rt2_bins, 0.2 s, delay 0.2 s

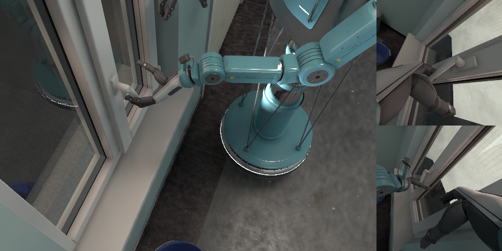R 453 -61 1163, 0 0 -100, 100 0 0, 96, tips 15 -12 123, 21 106 124, 4 106 125. L 637 26 1036, 63 -77 -10, -58 -56 60, 88, tips 15 2 125, 23 -103 124, 5 -100 125. Camera 765 647 1935, -21 -42 -88, -92 38 3

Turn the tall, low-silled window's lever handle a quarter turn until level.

0 128 128 128 128 128 128 0 128 128 128 128 128 128 128 128 128 126 123 140 107 148 130 73 128 128 128 128 130 128 128 128 128
